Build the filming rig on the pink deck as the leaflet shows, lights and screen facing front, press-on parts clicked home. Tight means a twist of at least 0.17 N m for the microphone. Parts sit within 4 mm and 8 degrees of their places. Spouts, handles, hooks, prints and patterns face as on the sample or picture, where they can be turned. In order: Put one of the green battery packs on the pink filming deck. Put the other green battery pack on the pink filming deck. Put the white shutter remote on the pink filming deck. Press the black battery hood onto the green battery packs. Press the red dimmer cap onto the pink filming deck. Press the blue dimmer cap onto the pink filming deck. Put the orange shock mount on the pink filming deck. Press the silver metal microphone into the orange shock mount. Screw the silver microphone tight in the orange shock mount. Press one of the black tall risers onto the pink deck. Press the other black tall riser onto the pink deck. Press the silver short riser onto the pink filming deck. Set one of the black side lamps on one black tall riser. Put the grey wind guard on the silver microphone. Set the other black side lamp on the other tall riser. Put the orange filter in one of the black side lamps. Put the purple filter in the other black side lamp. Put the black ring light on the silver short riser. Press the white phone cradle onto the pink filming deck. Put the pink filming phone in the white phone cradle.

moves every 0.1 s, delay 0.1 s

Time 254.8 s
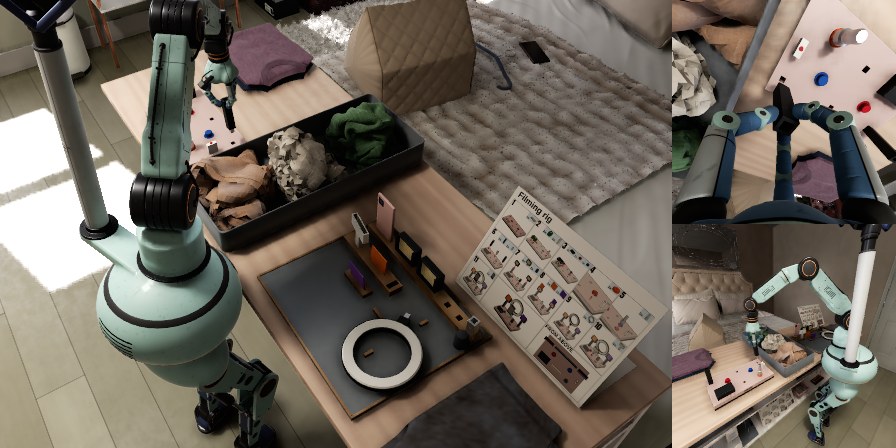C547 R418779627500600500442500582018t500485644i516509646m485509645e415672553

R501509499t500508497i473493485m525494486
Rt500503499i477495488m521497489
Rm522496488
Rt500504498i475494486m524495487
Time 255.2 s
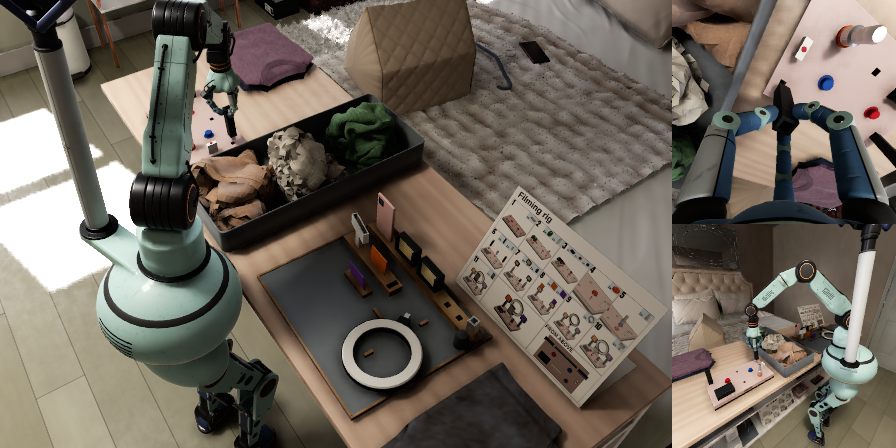C547 R418785627500600500442500582019t500484645i516509646m484509646e415674554

hold
hold
R500501499501499501500
R500502497502498501500
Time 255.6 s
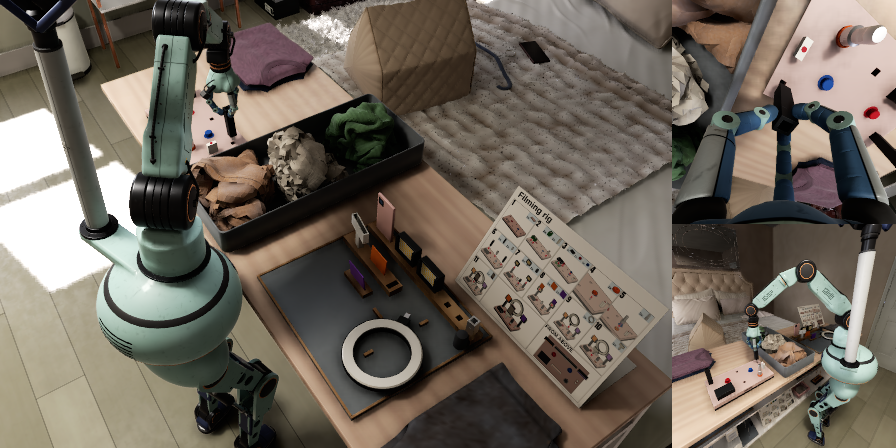C547 R418785627500600501442499582019t500484645i516509646m484509645e415674554

R501503496503498502500
R501503496503498502500
R502504496503498502500
R501505497
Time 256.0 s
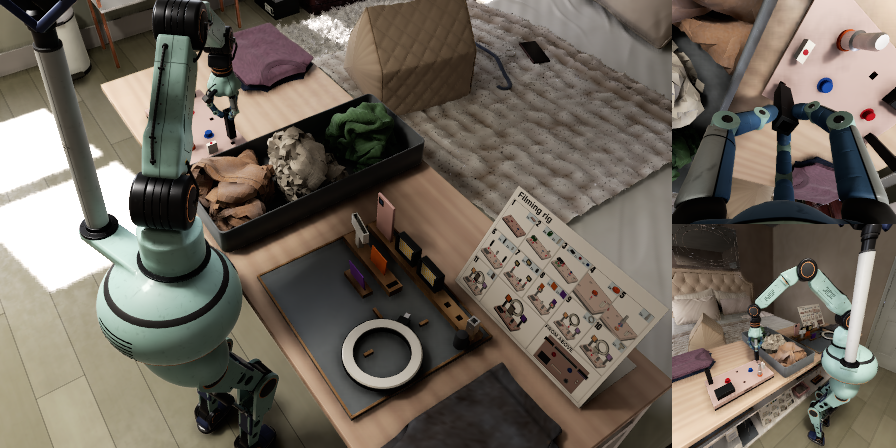C547 R419786625497600505440495580019t500484645i516509646m484509645e416673553

R500505499
R500506500
R500506500
R500506500
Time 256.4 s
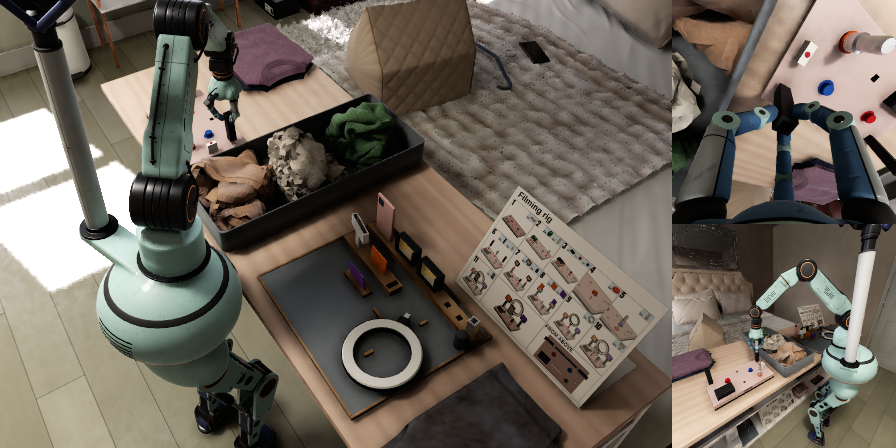C547 R419789625497600506439493579019t500484645i516509646m484509645e417673553

R500505500
R500505500
R500506500
R500506500
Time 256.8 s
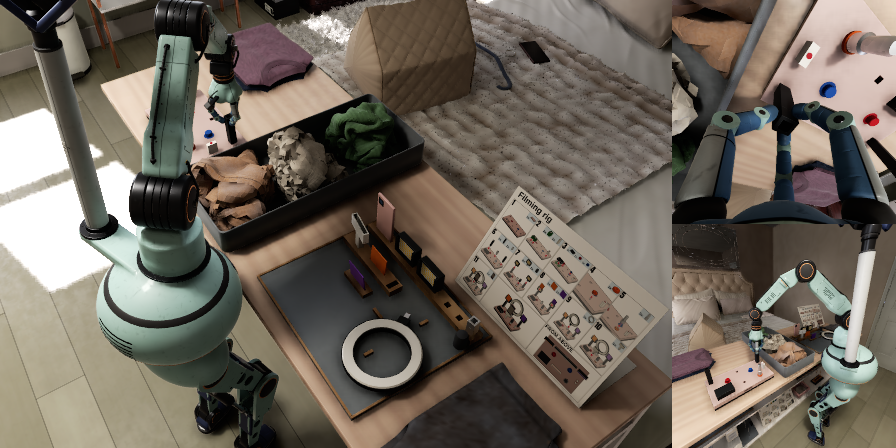C547 R419791625497600506439493579019t500484645i516509646m484509645e417674554

R500504500
Rt500505497i473493484m525494486
R500500500t500508496i470491481m528492483
Rt500509496m529491482
Ri471492482m529492482
Ri472492483m528493483
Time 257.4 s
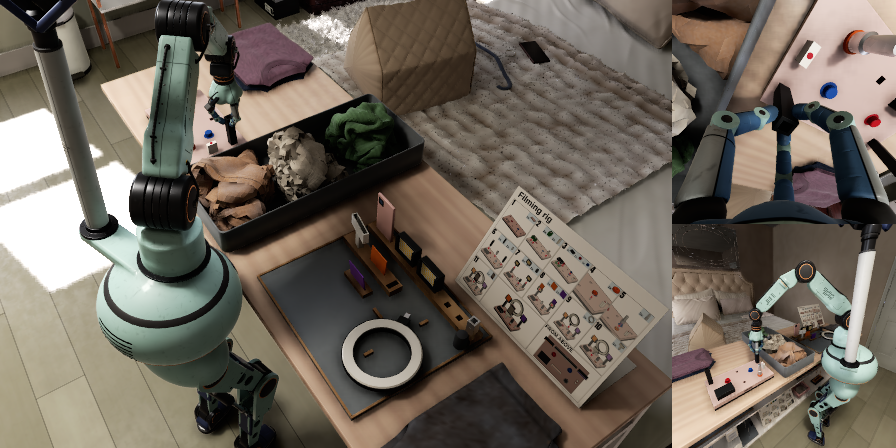C547 R419792625497600506439493579018t500484645i516509646m484509645e417675555

Rm528493484
hold
Ri468490479m530492481
R500503500t500514493i464487473m535488475
R500507500t500515492i462486470m537487472
R500510500t500518490i460484466m539485468
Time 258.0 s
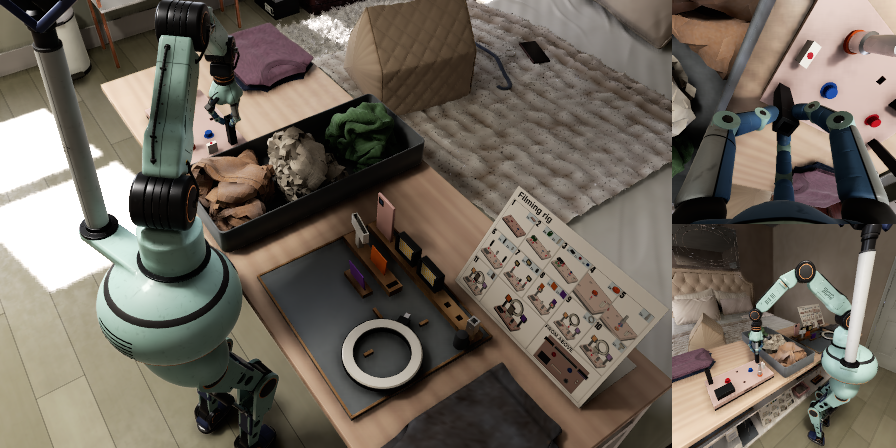C547 R419792625497600506439493579017t500485644i516509645m484509645e417675555

R500513499t500520488i457482461m542483463
R500513499t500529478i460477462m539478463
Rm540477463
R499507500
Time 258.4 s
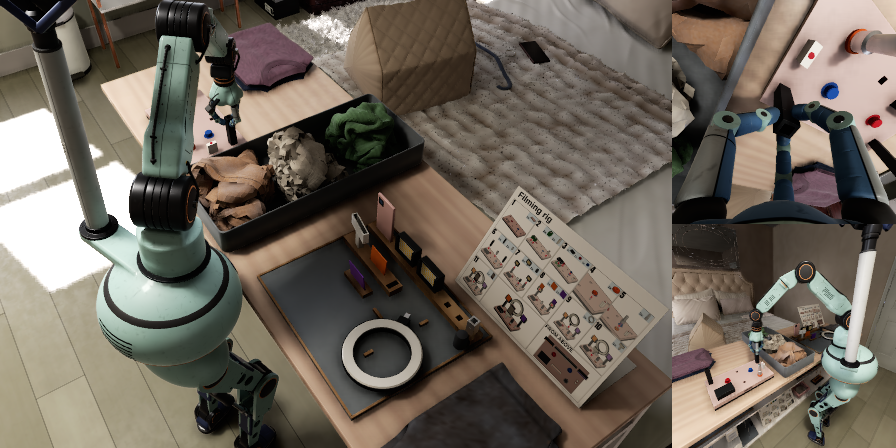C547 R419793625496600507439493579016t500487643i515508645m484508644e417675555

R499499500t500527480m540479463
R499497501
R499497501
hold
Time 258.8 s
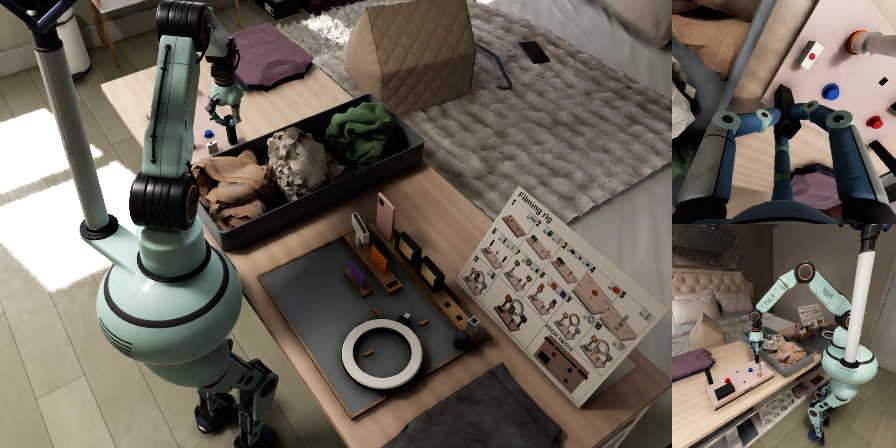C547 R419793625496600505439494579014t500488642i515507644m484506644e417675555

hold
R500500500
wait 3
Rt500521486i467483474m532484475
Rt500508496i487493494m513494494
Rt500499500i501500500m499500500
Rt500497500i502501500m498501500
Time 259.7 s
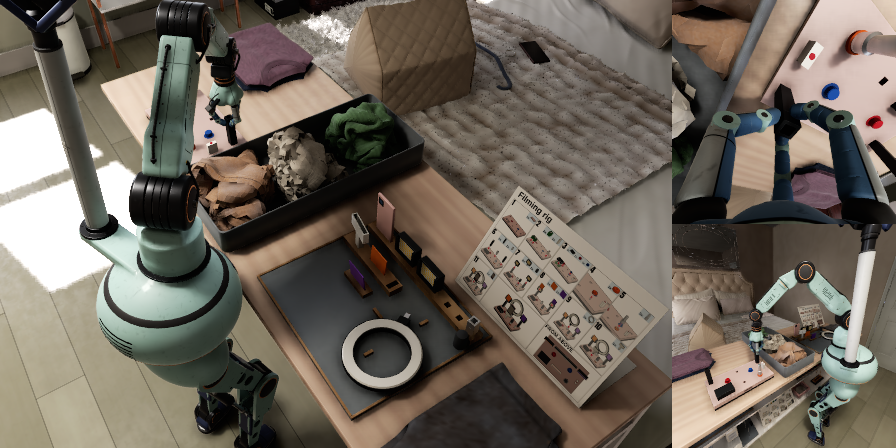C547 R419793625496600506439493579015t500487642i516507645m484506644e417675555

Rt500496500i503502500m496502500
hold
Rt500498500i502501500
Rt500497501i503502500m498502500
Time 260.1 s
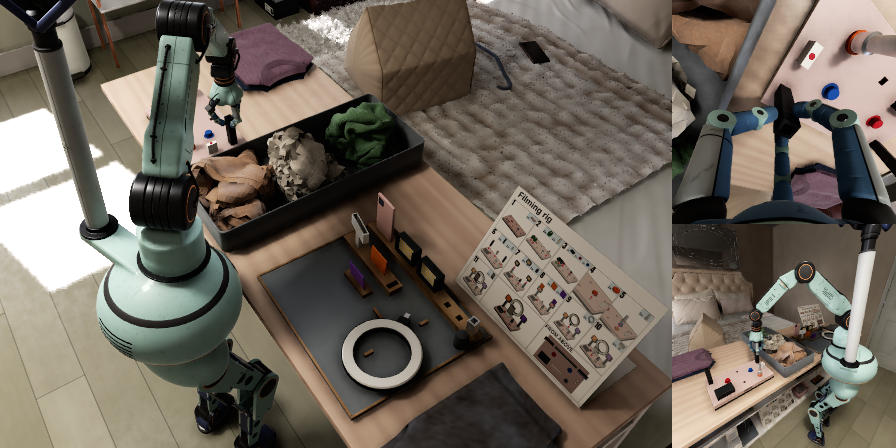C547 R419793625497600506439493579024t500483643i519509645m480508645e417675555

Rt500494502i503503501m498504501
Rt500493503i503503501m498504501
R500498500t500494502i502503501m498504501
R499488500t500496502
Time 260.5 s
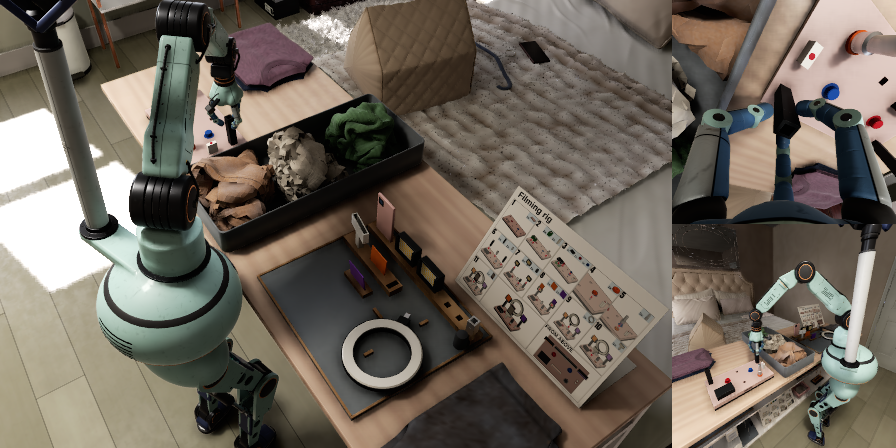C547 R419793625497600506439494579033t500477645i522512646m478511646e417675555

R500475500
R503463497
R509455492t500499500
R521460481
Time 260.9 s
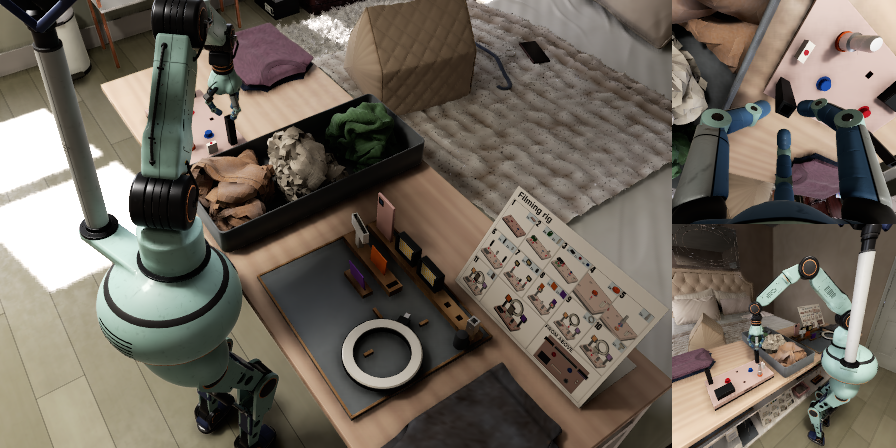C547 R420781624497600506439493579036t500474647i523513646m477513646e417670550

R532470472
R538484467499499500500
R541494464
R542499463499499499500
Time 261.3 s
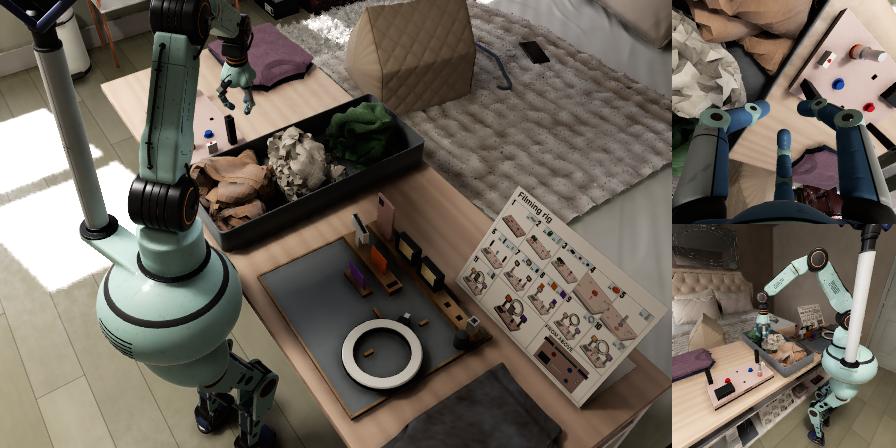C547 R434770611496600506439493579037t500473646i523513646m477513646e421660538

R542500464
R542500463
R542501463499499499500
R542501463
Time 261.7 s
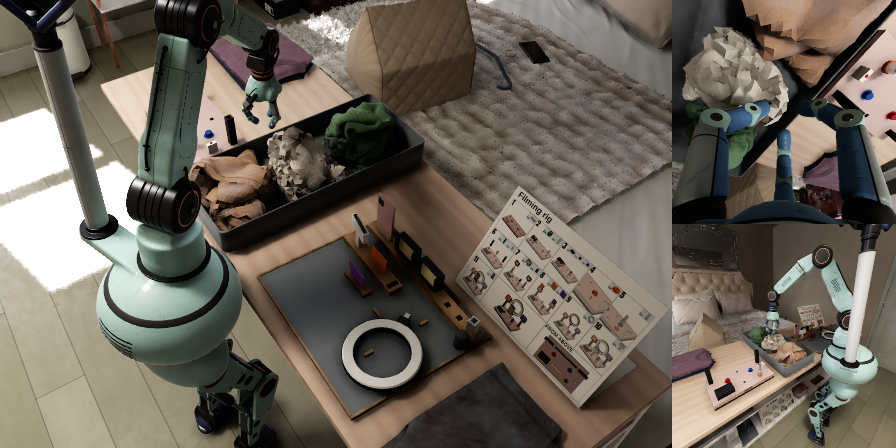C547 R452770595497600505438494578037t500473646i523513646m477513646e427656529

R542500463
R542500463499500499500
R542501463
R541502463499499499500
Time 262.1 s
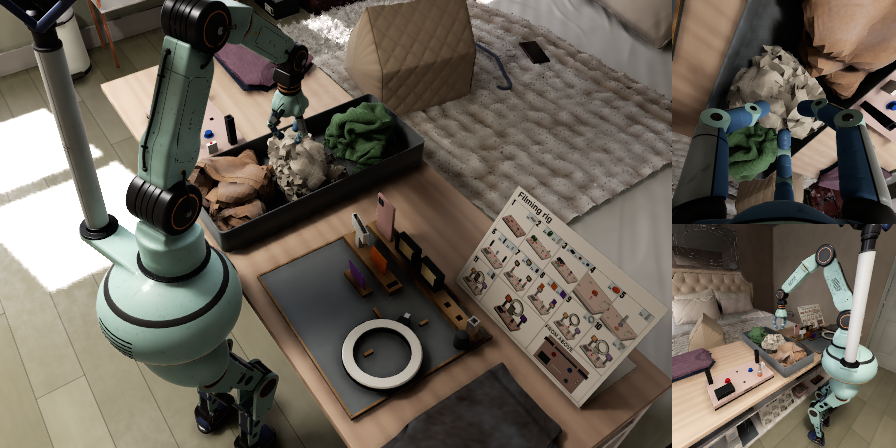C547 R470770579498600505437495578037t500473646i523513646m477513646e433653521

R542502462
R541502461499499499500
R541503460
R540503460
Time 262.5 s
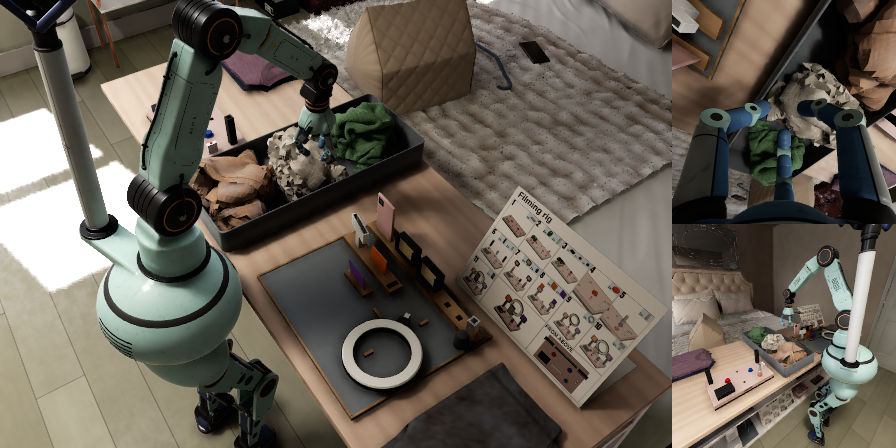C547 R488771562498600504436496577037t500473646i523513646m477513646e439653516

R539504461499500499500
R539505460499499498500
R539505459
R538506459
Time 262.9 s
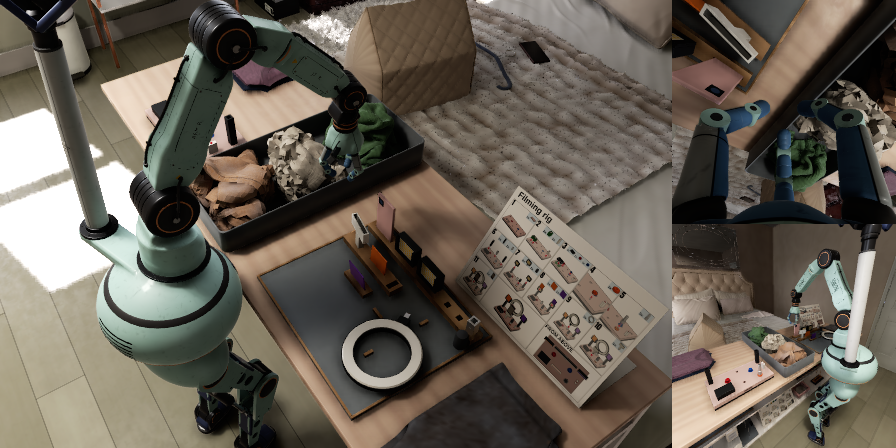C547 R505773544499600504435497576037t500473646i523513646m477513646e446655511

R537506458499499499500
R536507458
R536508458
R535508458499500499500
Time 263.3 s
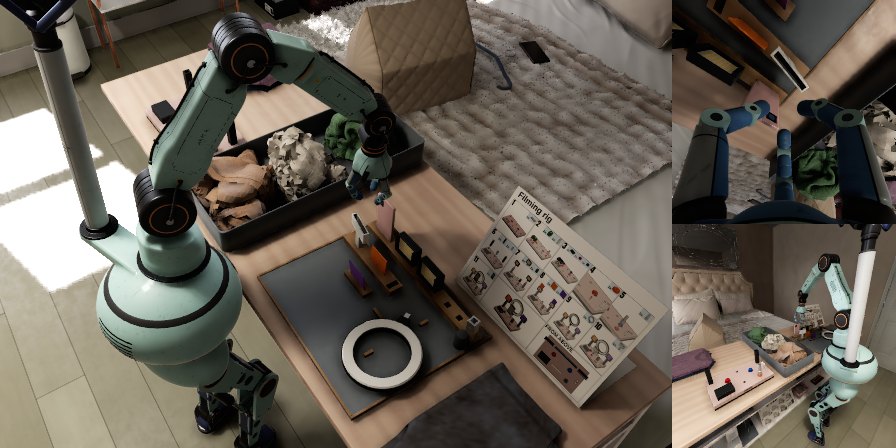C547 R521775526499600503435497576037t500473646i523513646m477513646e456658506

R535508457
R534509457499499499500
R534510456
R534510457
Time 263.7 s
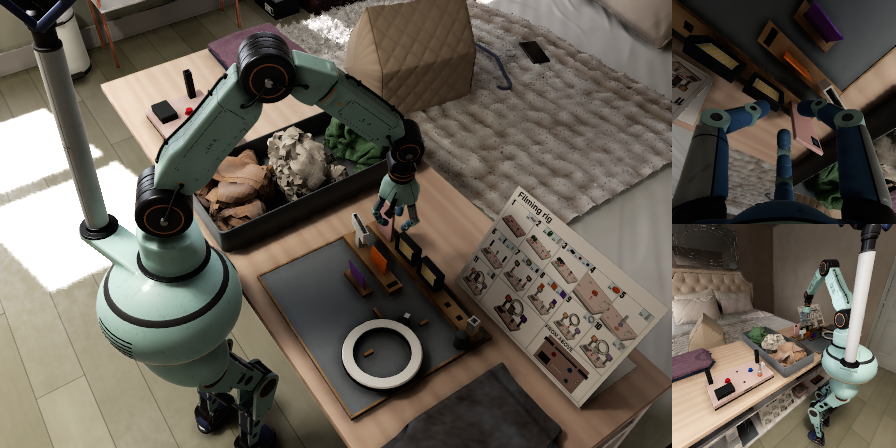C547 R536779507499600502434498575037t500473646i523513646m477513646e466664499

R534510456
R534510456499499499500
R533510456
R533510457
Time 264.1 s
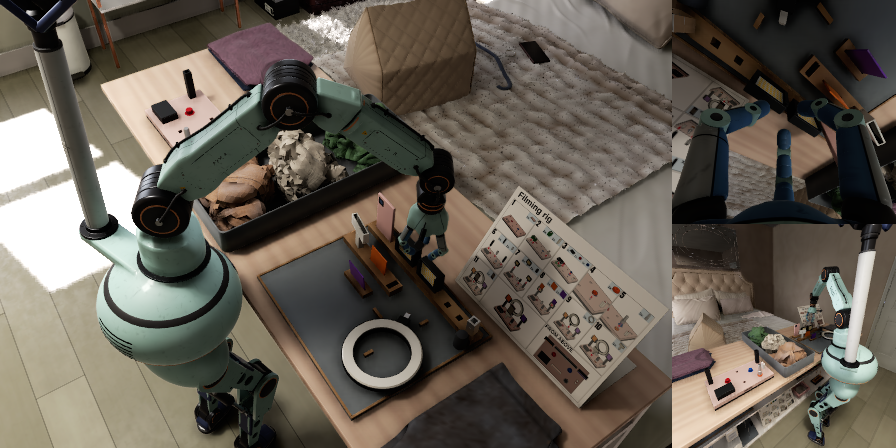C547 R551783488500600502433498574037t500473646i523513646m477513646e477673491

R534510456
R534510456499499499500
R533511457
R532512458
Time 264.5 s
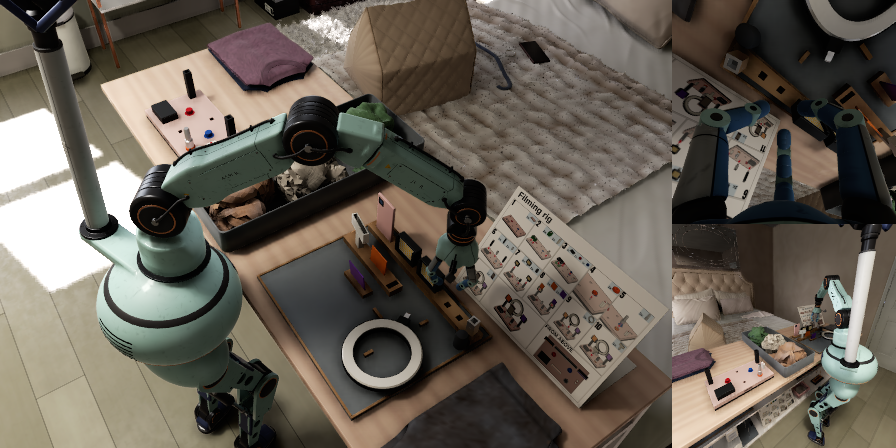C547 R566788468500600501432499574037t500473646i523513646m477513646e487686481

R529515461
R520519474499499499500
R510521487
R503513497
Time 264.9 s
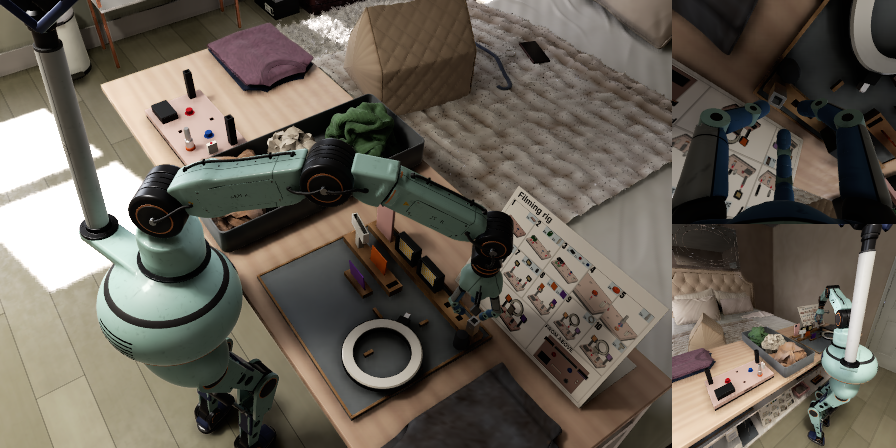C547 R576795454500600501432499573037t500473646i523513646m477513646e495704472

hold
hold
hold
hold
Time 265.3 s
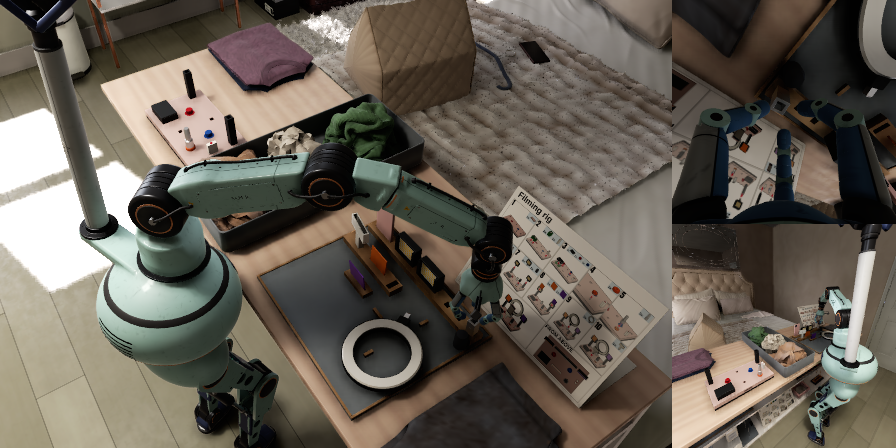C547 R576797454500600500432500573037t500473646i523513646m477513646e496707471

R501509501500501500500
R502519501500502500500
R502523501
R501521501
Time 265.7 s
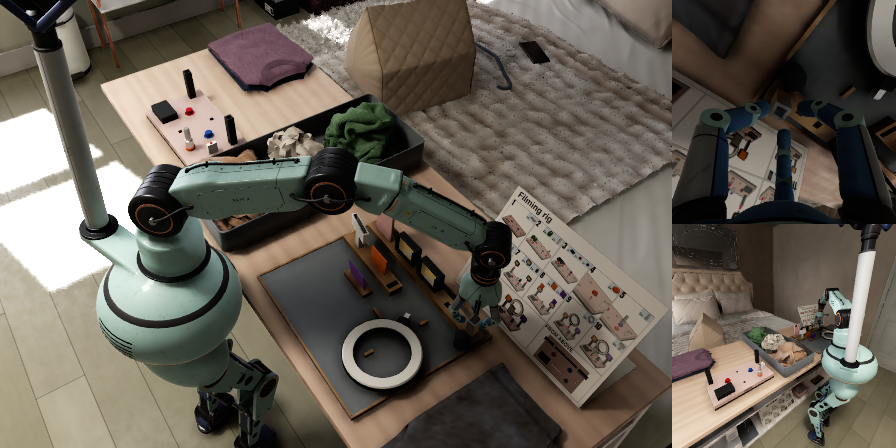C547 R577802454500600500433500574037t500473646i523513646m477513646e497709471

R500513500
hold
R500500500
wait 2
Rt500504500i496498500m503498500
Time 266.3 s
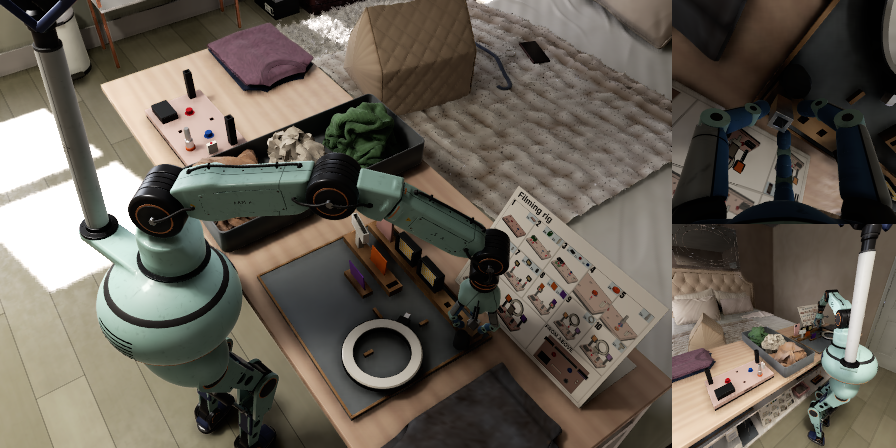C547 R577807454500600500433500574037t500473646i523513646m477513646e498713471

hold
Rt500504500
Rt500504500i496498500m503498500
Rt500504500i496498500m503498500
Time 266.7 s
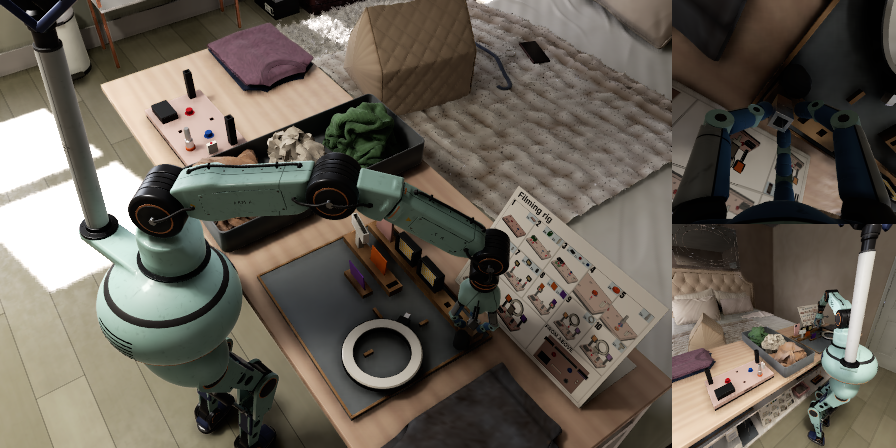C547 R577807454501600500433500574030t500477646i519511646m480511646e498713471

Rt500505500m503498500
Rt500499500i496498500m503498500
Ri501500500m504498501
Rt500508496i491494495m509495496
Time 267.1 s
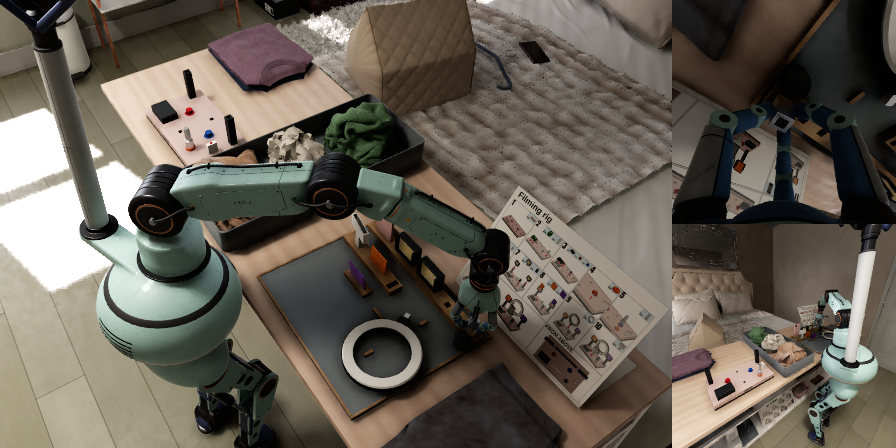C547 R577807454501600500433500574025t500478647i517510647m482510646e498713471

Rt500518492i481489489m517491490
Rt500519492i480489488m518490488
Rt500516493i482490490m516491490
R500494500
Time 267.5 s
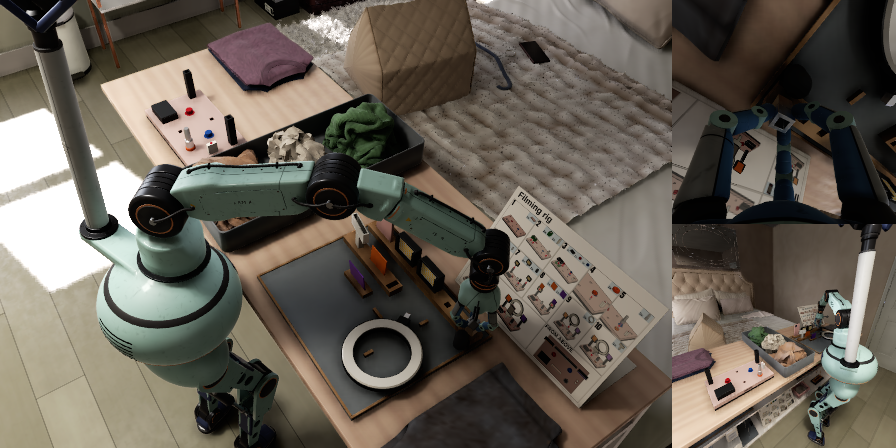C547 R577807454501600500433500574021t500481646i516509646m484509646e498713471

R500484500m517490490
R498472503t500514494
R495460507
R488457516t500515493i481488489m518489489
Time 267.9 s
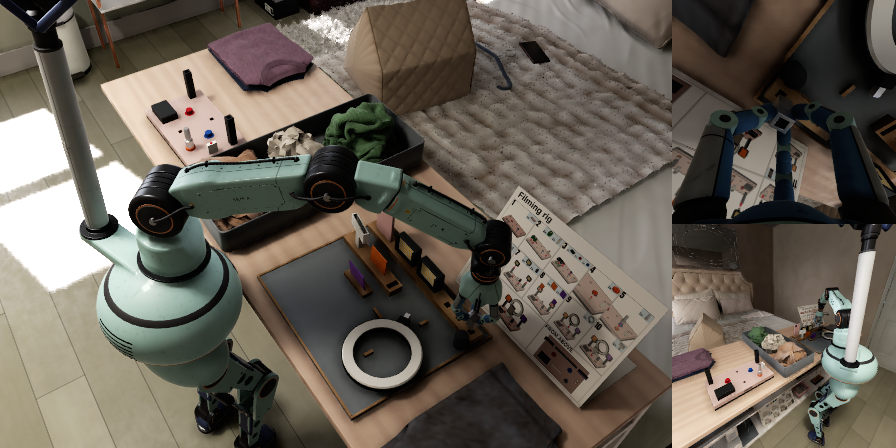C547 R576796456501600500433501574021t500481646i516509646m484509646e495705472

R480464528t500514494i482489490m517490490
R474474537500501501500t500515493i481488489m518490489
R471481541t500517492i479487487m521488487
R470485543t500520490i476486485m523487485
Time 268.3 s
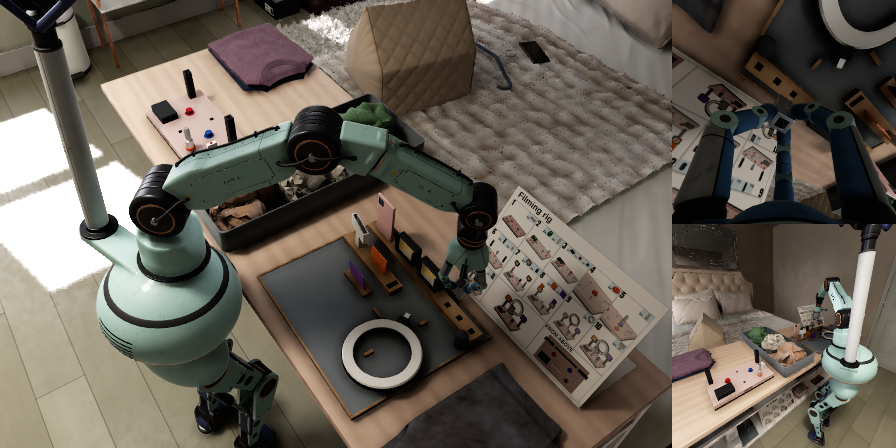C547 R568784468501600500434501575021t500481646i516509646m484509646e489690478

R469486543501501500500i475486484m524486484
R469486543
R470486542500501501500
R470486543
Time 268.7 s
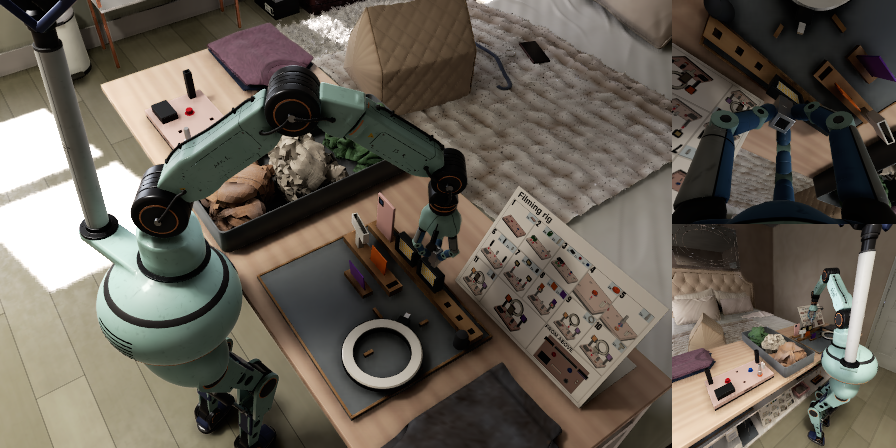C547 R554778487501600500434501576021t500481646i515509646m484509646e479675488

R470486543
R470486543
R470486543501501501500
R470486543
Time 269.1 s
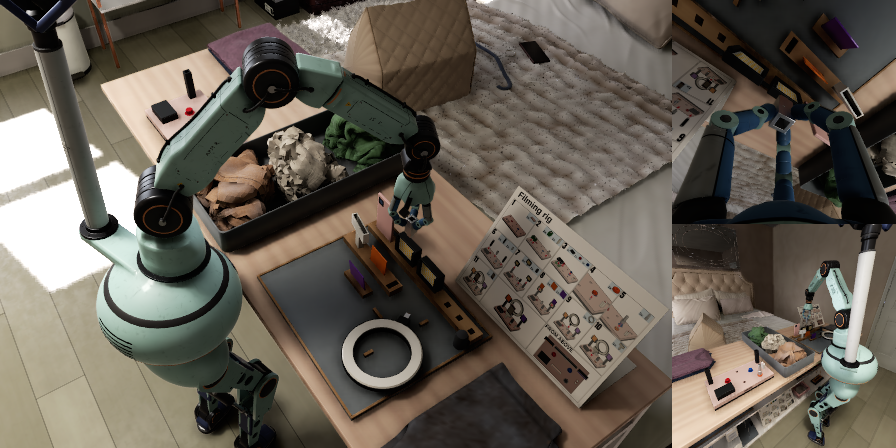C547 R541772506501600500435501576021t500481646i515509646m484509646e468665497

R470486543
R469486542500501500500
R469486542
R470487542t500518491i478487486m523488485
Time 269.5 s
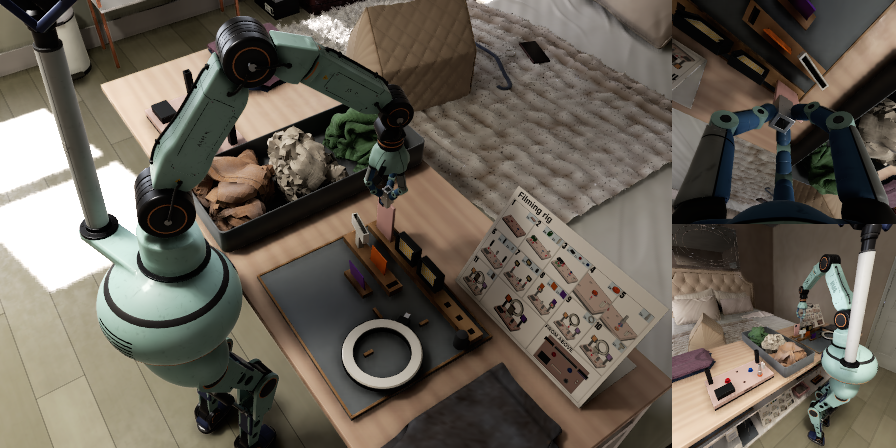C547 R528766524501600500436501577021t500481646i515509646m484509646e457659504

R470487542t500520490i476486484m525487483
R468488543500501501500
R467489542
R467491541
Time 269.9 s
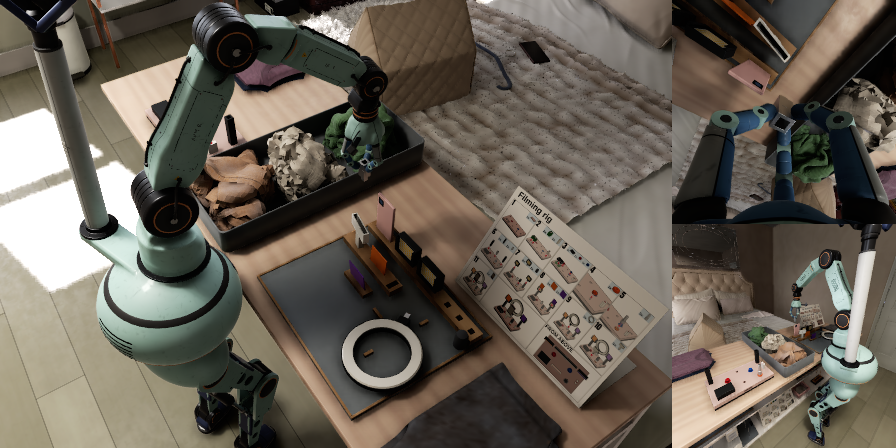C547 R514761543501600500437501578020t500482646i515509646m484509646e448655509

R466492541501501501500
R466493541
R465494541
R464494540
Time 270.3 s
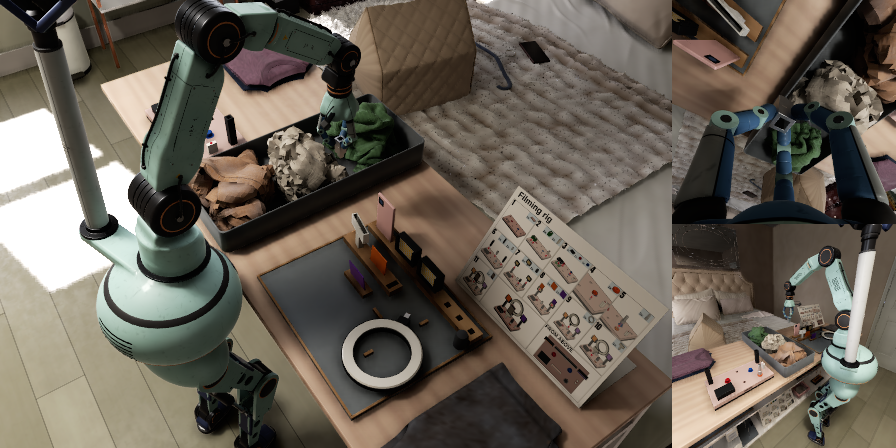C547 R499757561501600500438500578020t500482646i515509646m484509646e440653513

R463495540
R463497539500501500500
R462498538
R462499538501501501500
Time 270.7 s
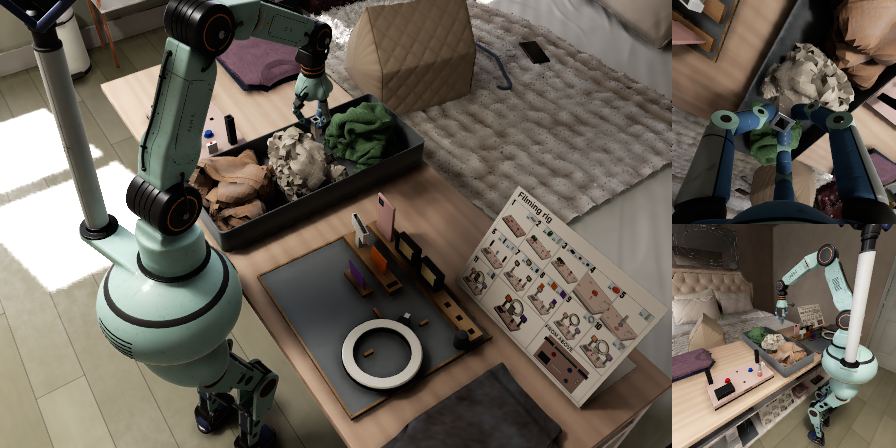C547 R483756578501600500438501579020t500482646i515509646m484509646e435653518

R461500538
R461502537
R461502537t500517492i478488487m522488486
R460503537500501501500t500518490i476487485m524487484
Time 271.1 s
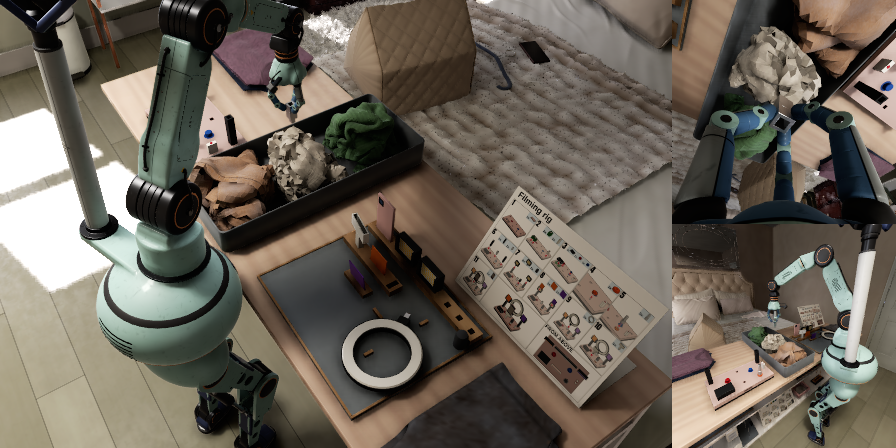C547 R466756595501600500439500579020t500482646i515509646m484509646e431654524

R459504536t500519490i475486484m525487483
R459504536
R460503536501501500500
R460503536
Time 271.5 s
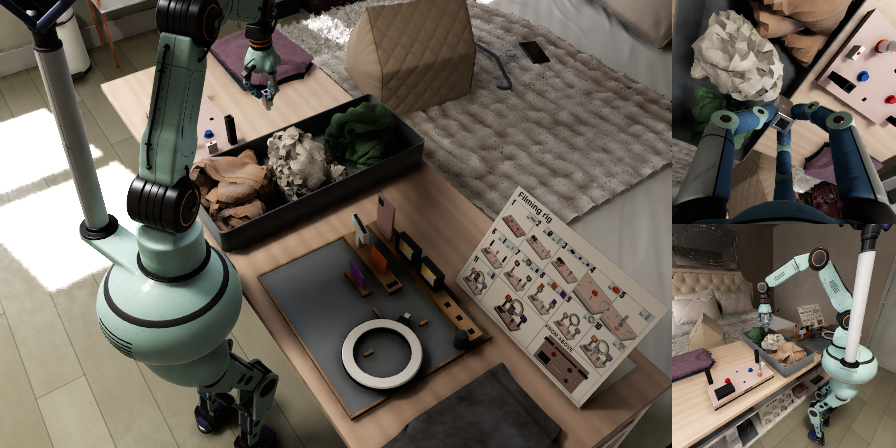C547 R448757611500600500440500580020t500482646i515509646m484509646e426658534

R460504536t500514494i482490490m519490489
R460504535500501501500t500515493i479491488m520489487
R459504536t500516492i476490486m523488486
R459504536t500514493i479491488m520490488
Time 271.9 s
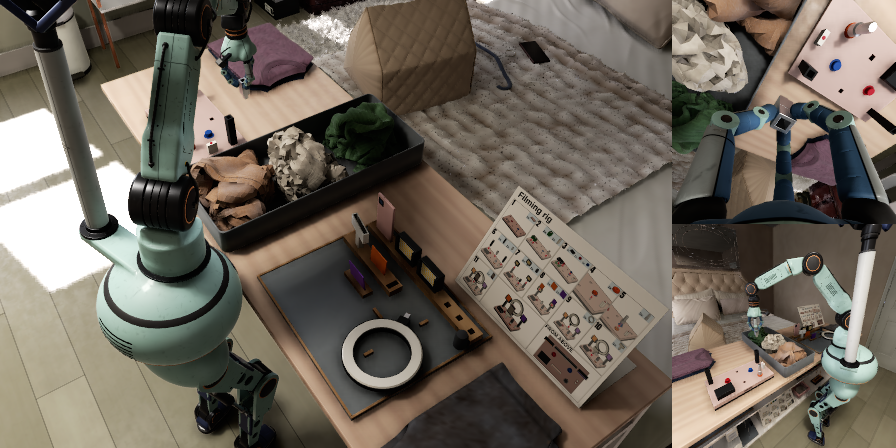C547 R431759627500600500441500581020t500482646i516508646m484509645e420665545

R460504536t500513494i480492489
R459506536t500512494i481493490m518491489
R460510535501501501500t500513494i480492489m520491489
R462517534t500515492i477491487m522489486
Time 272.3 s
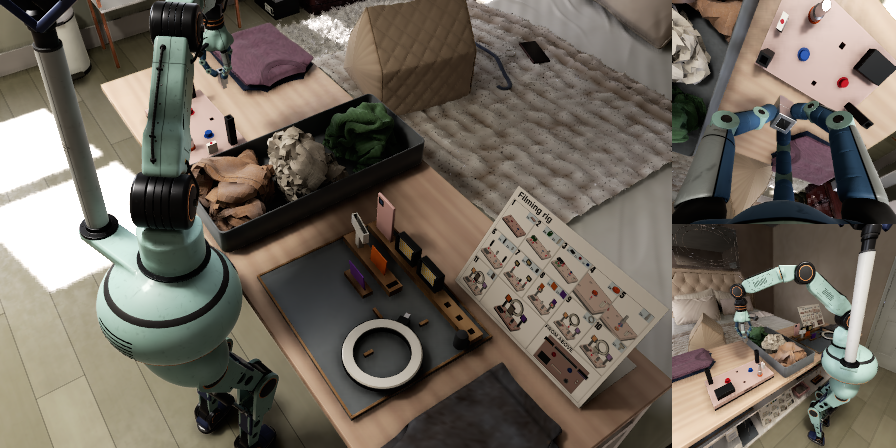C547 R413761642500600500441500581020t500482646i516508646m484509645e413676556

R467526530t500517491i475489485m525488484
R474537524t500518491i474489484m526487483
R481546517
R489550511501501500500
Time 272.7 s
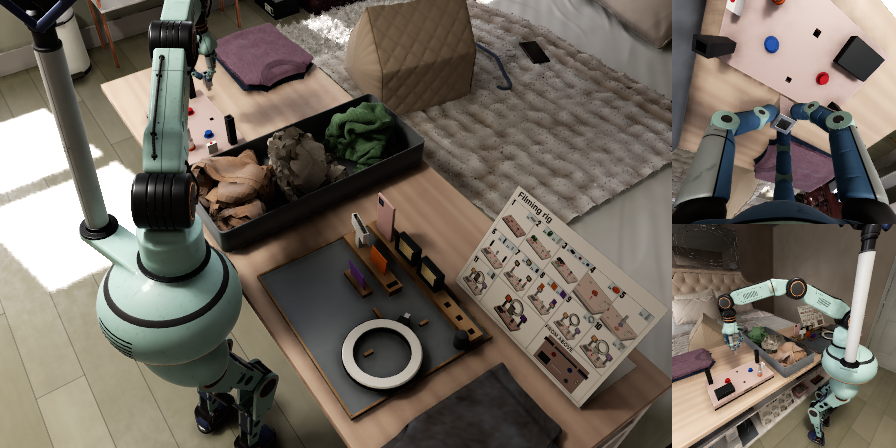C547 R400774654500600500442500582019t500483645i516508646m484509645e406694568

R495551505
R499546501501500500500
R501534500
R501520500
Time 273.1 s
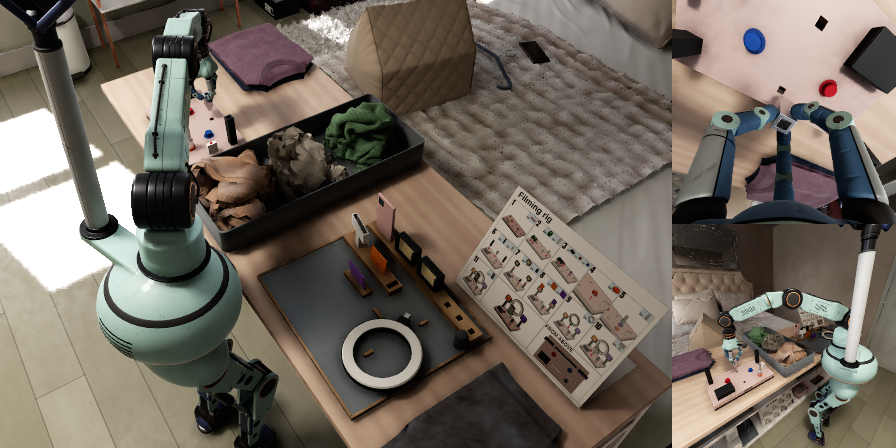C547 R398795656500600501443499582019t500483645i515509646m484509645e404706573

R500508500t500514493i476491486m523489485
Rt500511495i480494490m519491489
hold
hold
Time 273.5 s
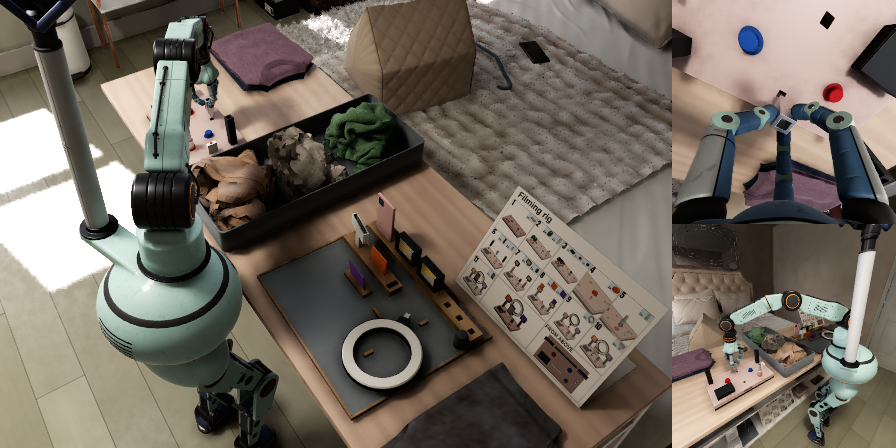C547 R398798656500600501443499582020t500483646i515509646m483509646e404708574

R500500500t500511495m520491489
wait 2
R500501499500499500500
R501503498500498500500
R501504498501498501500
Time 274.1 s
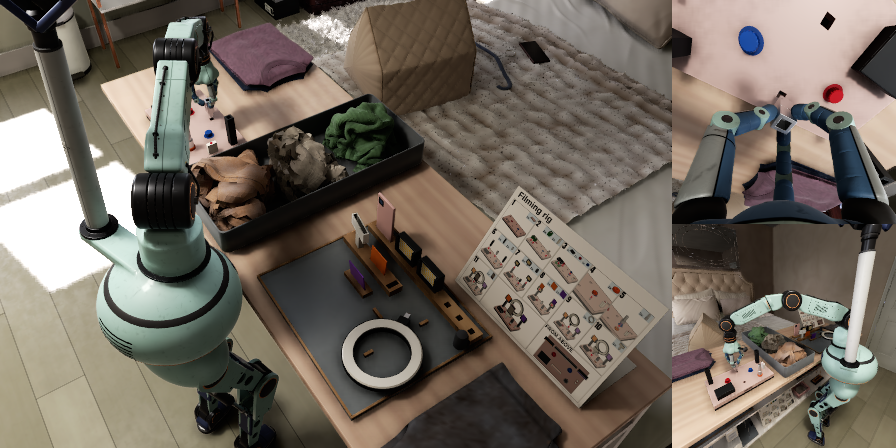C547 R398799656500600501442499581020t500483646i515509646m483509646e404708574

R502505498501498501500m521492489
R501505498501498500500
R500506499500499500500
R500506500
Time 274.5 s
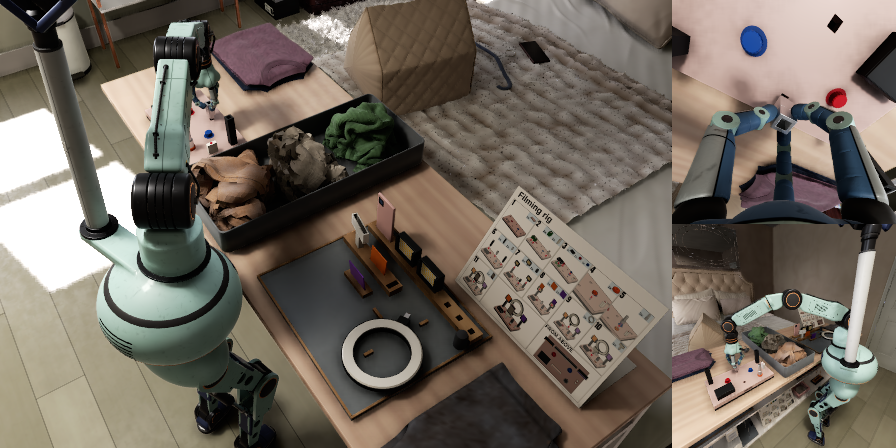C547 R398801655499600502439497579020t500483646i515509646m483509646e404707573

R500506500
R500505500t500510495i479494489m521492488
R500505500
R500506500
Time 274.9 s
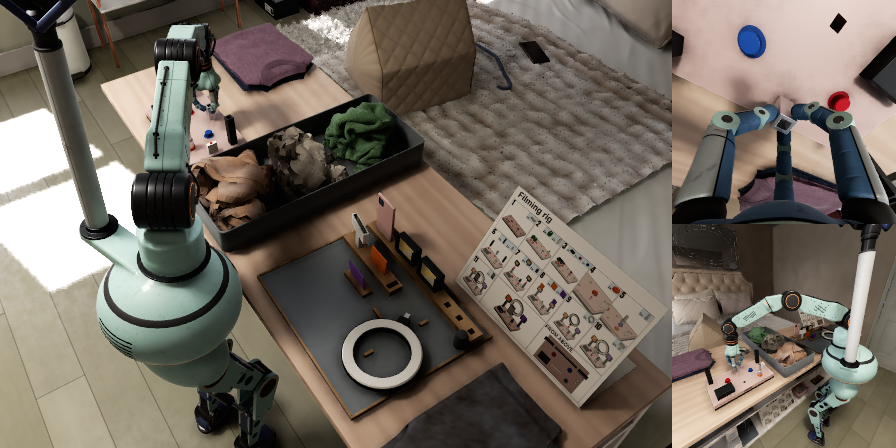C547 R398803655499600502439498580020t500483646i515509646m483510646e404708574

R500506500
R500506500
R500505500
Rt500511495i478493488m522491487
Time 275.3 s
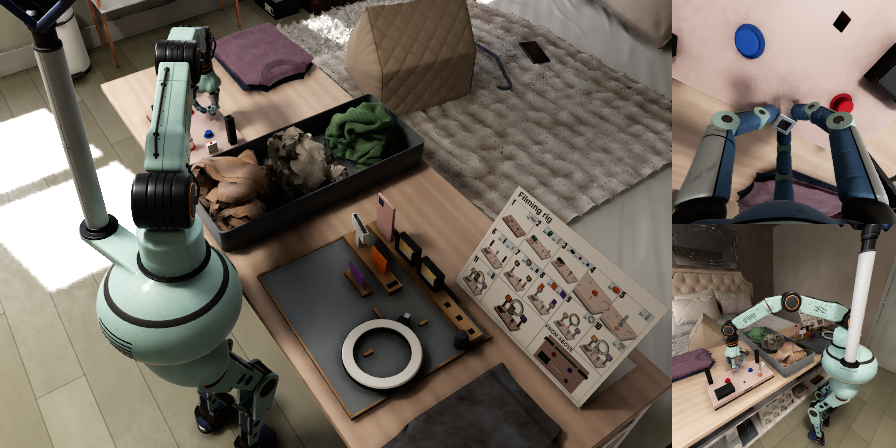C547 R398805655499600502439497580020t500483645i515510646m483510645e404710574

R500500500t500513494i474491485m526489484
hold
hold
hold
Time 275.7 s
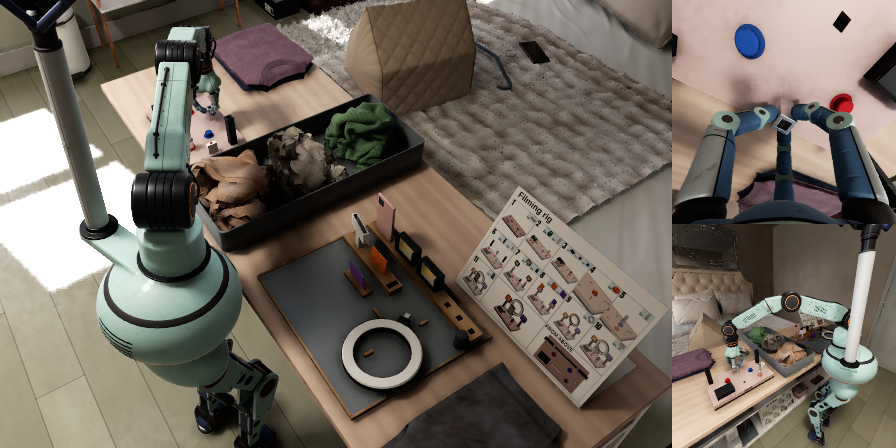C547 R398805655499600502439498580020t500484645i515509646m483510645e404710574

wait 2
R500504500i473491484m527489483
R500508500t500520489i467486476m533484475
R500511500t500522487i464485472m536483471
R500514500t500526484i461482467m539481466
